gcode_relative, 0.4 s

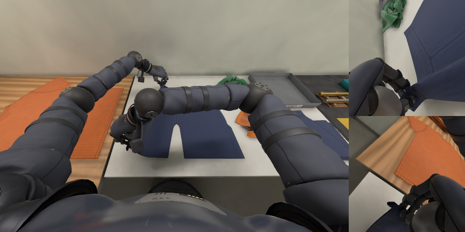R 284 192 152, 0 1 -100, -10 100 1, 0, tips 16 47 121, 22 59 125, 4 57 124, -12 53 122, -28 55 109. L 716 149 80, 28 1 -96, -22 97 -5, 1, tips 16 -43 122, 20 -60 125, 4 -58 125, -13 -54 122, -28 -56 109. Base. Head 6 54. Camera 123 7 562, 58 6 -81, 10 -100 0

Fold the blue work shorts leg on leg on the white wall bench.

T1 G91 G1 X5.1 Y-48.4 Z35.4 A-0.1 B-0.1 C1.3 S0.0
T2 G91 G1 X2.6 Y-25.2 Z17.2 A-0.7 B-0.7 C1.1 S0.0
